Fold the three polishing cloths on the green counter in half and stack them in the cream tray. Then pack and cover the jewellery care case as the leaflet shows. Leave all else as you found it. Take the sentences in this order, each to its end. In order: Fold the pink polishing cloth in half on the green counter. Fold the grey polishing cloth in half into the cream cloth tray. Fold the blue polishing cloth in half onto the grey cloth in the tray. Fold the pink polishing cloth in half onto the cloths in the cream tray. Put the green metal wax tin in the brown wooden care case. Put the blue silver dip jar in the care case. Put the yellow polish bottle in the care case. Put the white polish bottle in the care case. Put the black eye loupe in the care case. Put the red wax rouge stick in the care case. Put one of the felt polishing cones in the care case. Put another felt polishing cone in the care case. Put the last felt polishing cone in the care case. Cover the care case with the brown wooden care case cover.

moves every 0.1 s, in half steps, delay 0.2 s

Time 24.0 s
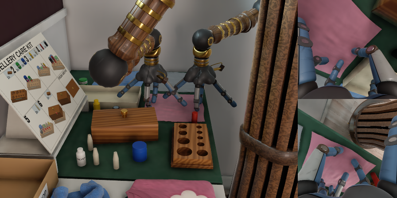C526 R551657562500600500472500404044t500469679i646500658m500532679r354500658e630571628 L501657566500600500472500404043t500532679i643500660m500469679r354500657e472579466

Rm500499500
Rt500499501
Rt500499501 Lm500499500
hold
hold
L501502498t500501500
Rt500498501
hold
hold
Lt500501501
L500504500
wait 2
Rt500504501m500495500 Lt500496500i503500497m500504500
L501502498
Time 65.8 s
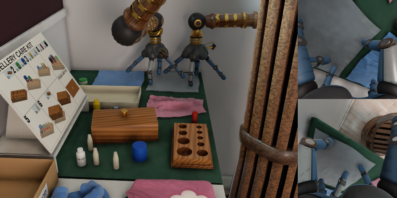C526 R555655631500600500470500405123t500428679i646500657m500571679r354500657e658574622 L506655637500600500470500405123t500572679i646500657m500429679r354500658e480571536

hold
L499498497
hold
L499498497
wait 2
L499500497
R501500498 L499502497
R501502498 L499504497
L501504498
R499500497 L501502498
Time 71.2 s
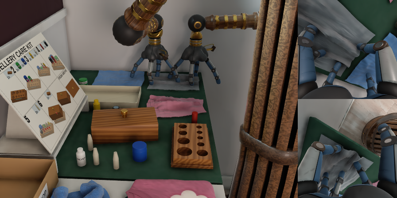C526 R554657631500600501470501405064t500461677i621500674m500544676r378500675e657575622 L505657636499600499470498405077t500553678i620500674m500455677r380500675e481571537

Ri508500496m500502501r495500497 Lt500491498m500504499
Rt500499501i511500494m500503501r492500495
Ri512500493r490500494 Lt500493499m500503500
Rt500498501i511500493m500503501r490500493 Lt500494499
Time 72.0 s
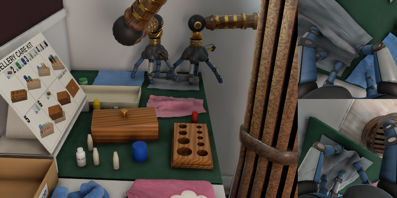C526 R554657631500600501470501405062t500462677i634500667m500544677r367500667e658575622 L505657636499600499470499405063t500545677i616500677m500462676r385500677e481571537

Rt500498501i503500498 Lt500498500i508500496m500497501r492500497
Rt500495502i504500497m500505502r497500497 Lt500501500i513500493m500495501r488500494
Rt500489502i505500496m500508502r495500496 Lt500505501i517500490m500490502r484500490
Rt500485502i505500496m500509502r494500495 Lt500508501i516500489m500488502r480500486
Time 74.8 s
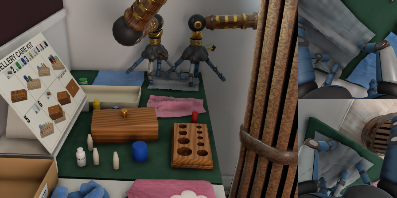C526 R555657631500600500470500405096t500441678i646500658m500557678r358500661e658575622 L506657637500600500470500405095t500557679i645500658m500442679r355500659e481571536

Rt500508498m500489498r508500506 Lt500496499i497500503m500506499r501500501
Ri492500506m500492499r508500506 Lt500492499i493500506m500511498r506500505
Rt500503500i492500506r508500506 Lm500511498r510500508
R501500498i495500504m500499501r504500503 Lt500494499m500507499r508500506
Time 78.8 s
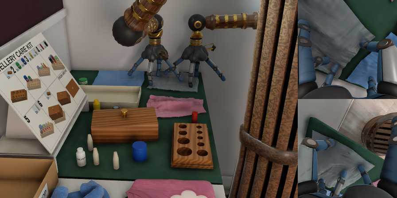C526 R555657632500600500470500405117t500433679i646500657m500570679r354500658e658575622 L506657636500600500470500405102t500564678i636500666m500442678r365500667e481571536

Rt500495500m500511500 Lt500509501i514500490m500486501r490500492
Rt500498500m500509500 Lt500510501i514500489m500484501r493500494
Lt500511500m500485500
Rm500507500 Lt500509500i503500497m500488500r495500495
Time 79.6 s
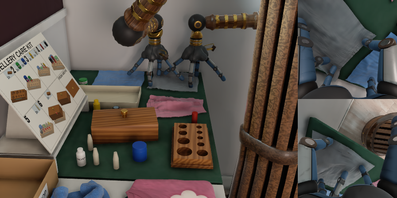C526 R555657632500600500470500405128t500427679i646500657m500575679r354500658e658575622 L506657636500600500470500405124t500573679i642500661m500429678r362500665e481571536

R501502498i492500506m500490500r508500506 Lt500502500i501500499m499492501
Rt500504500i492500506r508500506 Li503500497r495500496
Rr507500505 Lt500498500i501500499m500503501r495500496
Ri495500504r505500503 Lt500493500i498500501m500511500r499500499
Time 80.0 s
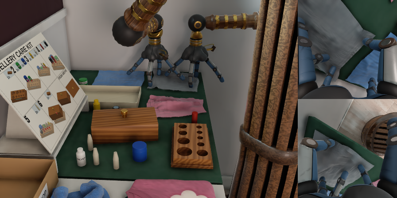C526 R554657631500600500470500405114t500435678i638500663m500568678r361500664e658575622 L506657636500600500470500405129t500575679i644500659m500427678r359500662e481571536

Ri498500501m500496500r501500500 Lt500491500i494500505m500514499r506500505
Ri502500499r498500498 L499502497i492500507r509500507
Rt500499500i505500497m500497500r495500496 Lt500493499i493500505m500508499r508500506
Ri506500496r494500496 Lt500492499m500505499
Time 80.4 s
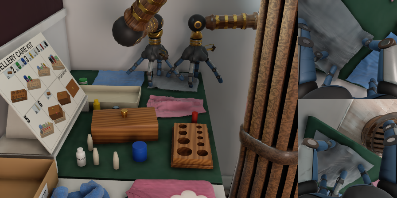C526 R554657631500600500470499405112t500437678i632500668m500568678r369500669e658575622 L506657636500600500470500405119t500572679i639500664m500433679r359500662e481571536

Ri504500497r495500497 Lt500493500m500504500
Ri503500497r496500497 Li498500501r496500497
Ri503500498r498500498 Lr494500495
Ri503500498r498500498 Lt500495500i500500499r492500494
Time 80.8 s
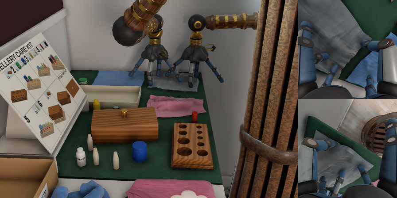C526 R554657631500600499470499405112t500436678i638500665m500568678r362500664e658575622 L505657636500600500470500405106t500566678i632500669m500440678r371500671e481571536

R500500500t500500501 Lt500496500i501500499r490500493
R500496500t500498501i501500499m500499501r497500498 L501498498t500499500i504500497m500498501r492500494
R500492500t500494501i503500497m500502501r496500497 L501492498t500504500i510500493m500491501r493500495
R501488498t500491500i504500496m500506500r495500496 L501488498t500509500i513500490m500486501r495500496
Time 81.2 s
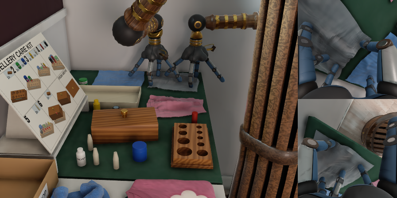C526 R554657631500600500470500405113t500436678i641500662m500568678r360500662e658575622 L505657636500600500470499405104t500565679i631500669m500441678r368500669e481571536

R502484496t500492500i504500496 L501484498t500509500i512500491m500487500r495500496
R502484496 L501484498r494500494
R499488497m500502500 L499486497r493500494
R499494497
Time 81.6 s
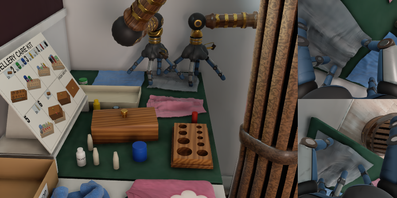C526 R555655631500600500470500405124t500428679i644500659m500572679r355500658e658574622 L506655637500600500470500405122t500572679i643500660m500430679r361500664e480571536

hold
R501498498
hold
Rt500502500m500498500 Lt500498500m500502500
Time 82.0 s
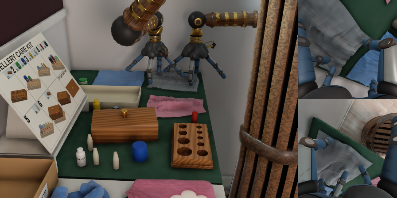C526 R554653631500600500470500405128t500426679i646500657m500574679r354500658e658574623 L506654637500600500470500405127t500574679i646500657m500426679r354500657e480571536

Rt500508500m500492500 L501498498t500492500m500508500
Rt500512500m500488500 Lt500488500m500512500
R499500497t500512500m500488500 Lt500488500m500512500
R499500497500502500500t500512500m500488500 L500500500500502500500t500488500m500512500
Rt500512500m500488500 L501500503t500488500m500512500
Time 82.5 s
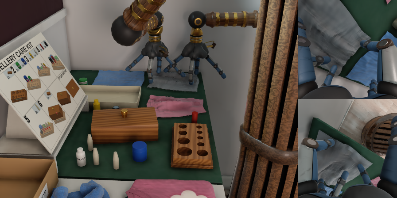C526 R555653631500600500470500405110t500436679i646500657m500565679r354500658e658574623 L506653637500600500470500405110t500565679i646500658m500435679r354500657e480571536

R501500498500502500500t500513500m500488500 L501500503500502500500t500488500m500512500
R502502496500504500500t500513500m500488500 L502500501500504500500t500488500m500512500
Rt500506500m500488500 L502500501t500489500m500512500
R499500497500502500500t500506500m500495500 L502500501500502500500t500493498i499500501m500511497r501500501
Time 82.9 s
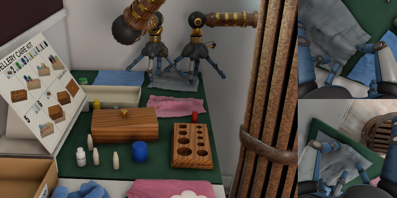C526 R555654631500600500468500405081t500451679i646500657m500551679r354500658e658574622 L506654637500600500469500405081t500550679i646500658m500449679r354500657e480570537

R499500497500502500500m500495500 L502498501500502500500t500499500i499500500m500501500r501500500
R499500497500502500500t500508497i499500502m500491497r502500501 L502500501502504501500t500499500m500501500
R501500498500504500500t500501500i501500500m500498500r500499500 L501500503t500488496i498500501m500516495r502500501
R501500498m500499500r499500500 L501500503500502500500t500499500i504500497m500500501r497500497
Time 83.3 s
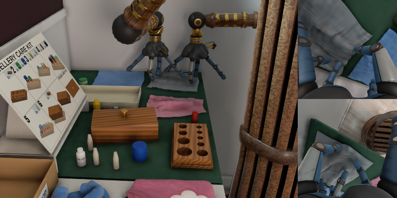C526 R554654631500600500467500406065t500459679i646500657m500543679r354500658e658575622 L506654638500600500467500406064t500542678i644500659m500458678r356500659e481570538

R501500498500502500500 L501500503500502500500t500495499i505500496m500507498r495500496
R501500498500502500500t500499500 L502500501500502500500t500506503i506500494m500493503r493500494
R499500497 L502500501500502500500i504500496r496500497
R499500497500502500500 Lt500504501r497500497
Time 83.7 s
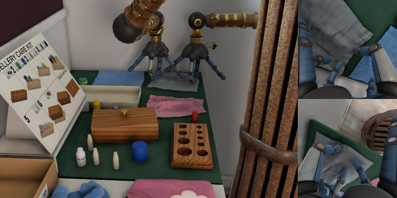C526 R555654631500600500465500406061t500459679i645500658m500540678r354500657e658575621 L506655639499600500465500406053t500536677i643500660m500464677r359500662e481569539

hold
hold
hold
hold
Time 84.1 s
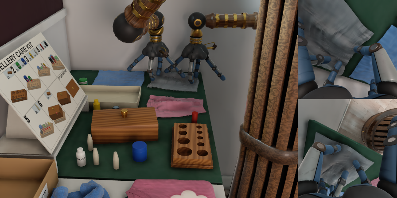C526 R554655631500600499463499407061t500459679i645500659m500540678r355500659e658575621 L506655640499600500464500407061t500541679i646500658m500460679r355500658e481569539

R501500498 L501500498
R501502498 L501502498
R501502498
R502502496 L499502497
R500502496 L499504497
R499502497 L500504496
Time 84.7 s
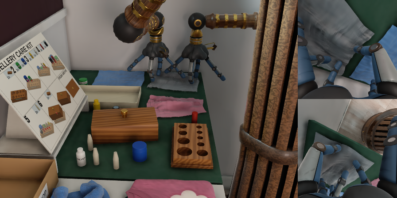C526 R555655631500600499464499407061t500459679i645500659m500540678r355500659e658576621 L507655640499600500464500407061t500541679i646500658m500460679r354500658e481569540

L500502496
R501500498 L499502497
L501504498
R501500498 L501504498
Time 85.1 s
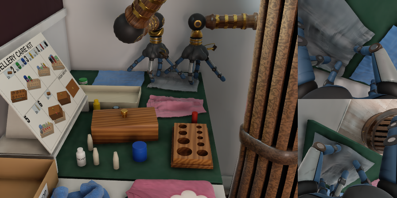C526 R555656631500600499463500407061t500459679i645500659m500540678r355500659e658576621 L507656640499600500464500407061t500541679i646500658m500460679r354500658e482569539

R499502497
L499502497
hold
hold
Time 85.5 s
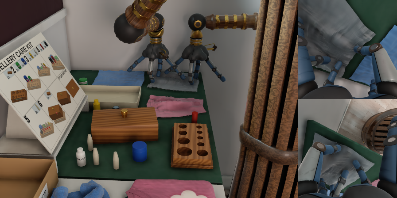C526 R555656631500600499463500407061t500459679i645500659m500540678r355500659e658576621 L507657640499600500464500407061t500541679i646500658m500460679r354500658e482569540

R501500498
R501502498 L501502498500502500500m500499501
R501502498 Lm500498501
R499502497
hold
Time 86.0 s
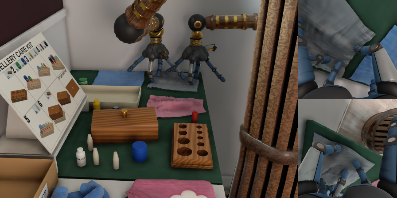C526 R555657631500600499464500407061t500459679i645500659m500540678r355500659e658576620 L507657640500600500464500407061t500541679i646500658m500460678r354500658e482569540

hold
Rm500501501 Lt500500501
Lm500497501
Rt500499501
hold
Lm500497501
Rm500502501 Lt500501500
Rt500502500i501500499m500498500 Lt500497500m500500501
Rt500508500m500492500 Lt500491500m500507501
Rt500512500m500488500 Lt500487499m500511500
Rt500500499m500487500 Lt500486499m500513500
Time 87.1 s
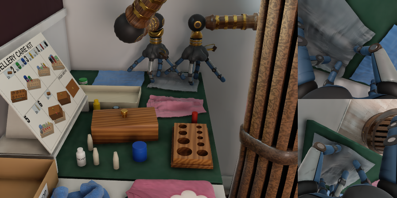C526 R555657631500600500463500407061t500460679i645500659m500540679r355500659e658576621 L507657640499600500463499407060t500540679i646500658m500460679r354500658e482569540

R500502496m500486499 Lt500498499m500505498
Rt500505498i501500499m500494497 L499504493t500496498i497500503m500511496r503500503
Rt500512498i498500501m500491495r503500502 Lt500493497i492500506m500515494r508500506
Rt500513498i493500505m500493495r507500506
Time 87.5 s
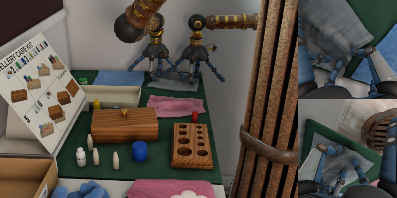C526 R554656630500600499464499407049t500463679i644500659m500532680r355500659e658576620 L507657640500600501463501407042t500527679i646500658m500465680r354500658e482569540

Ri491500507r510500508 L499500497i492500506r508500506
Rt500504499i493500505m500496499r508500506 L499500497i492500506r508500506
Rt500497503i510500492m500506504r493500494 L501500498t500499500i492500505m500502500r508500505
Rt500500503i515500488m500503504r487500489 L501502498t500499500i492500505r508500505
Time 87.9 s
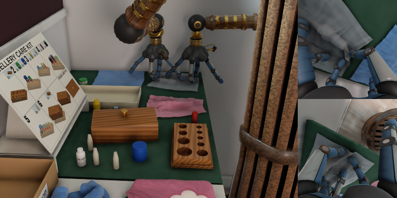C526 R555657631500600499464500407027t500475676i634500668m500522675r363500665e658576620 L507658640500600500463500407021t500521676i638500664m500479675r363500664e482570539

Rt500501502m500501503 L499504497t500498500i492500505m500502500r508500505
Rt500499501m500501501 Li492500504r508500505
Rt500503499i503500497m500494498r496500496 L501502498t500498500i492500504m500502499r509500505
Rt500507497i497500502m500490495r501500501 Li493500504m500502499r509500504
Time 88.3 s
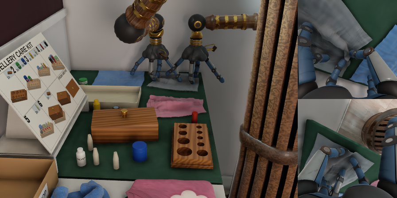C526 R555657631500600500463500407030t500476679i642500661m500525679r359500662e658576620 L506658640499600500463499407019t500520676i628500670m500481675r372500670e482569540

R501502498t500508497i493500506m500489495r505500504 Lr507500503
R499502497i492500506r507500506 L501504498i496500503
Ri494500504r508500506 Lt500498499i496500502
R501498498t500496502i510500491m500507504r491500492 L501498498500500500500m500501500r501500501
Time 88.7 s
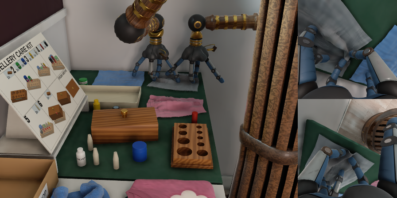C526 R555657631500600500464500407019t500480677i639500663m500518676r360500663e658576620 L506658639499600499463499407017t500519676i620500674m500482674r381500675e482569540

Rt500498501i509500493m500503502r490500492
Rt500502499i499500500m500498499r494500495
Ri492500506m500494497r504500503 Lt500499500m500501500
Rr509500507
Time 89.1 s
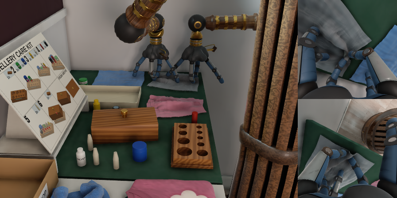C526 R555657631500600499464499407016t500482677i641500662m500518676r361500664e658576620 L507658640499600499463499407015t500518675i616500677m500483674r384500677e482569540

Ri492500505m500499500r508500506
Rt500499501i492500505m500501501r508500505 Lt500499500m500501500
Rt500501500i492500505m500499500r503500502 Lt500496499i502500499m500505498r498500499
Rt500507497i493500504m500490495r502500501 Lt500490495i503500499m500513493r497500498
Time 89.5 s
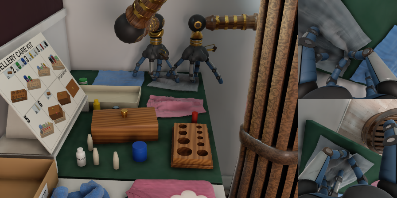C526 R555657631500600499464500407008t500485675i632500668m500513674r366500668e658576620 L507658640499600499463499407013t500517675i616500677m500484674r384500677e482569540

Rt500512493i493500504m500483490r504500502 Lt500489494i501500500m500516491r498500499
Rt500511494i494500503r505500503 Lt500491495i499500500r501500500
Ri494500503m500488492r506500504
Ri495500502r507500503 Li498500501r502500501
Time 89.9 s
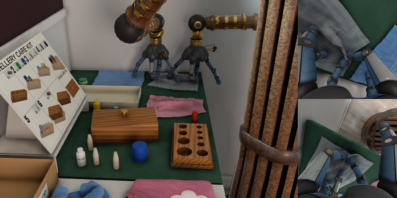C526 R555657631500600499464500407000t500489674i623500674m500508672r371500671e658576620 L507658640499600499463499407001t500511673i619500676m500491671r382500676e482569540

Rt500509495r504500502 Lt500492496m500511494
Ri498500501m500487492r502500501
Rr504500502
Rr504500502 Lt500491495m500512493
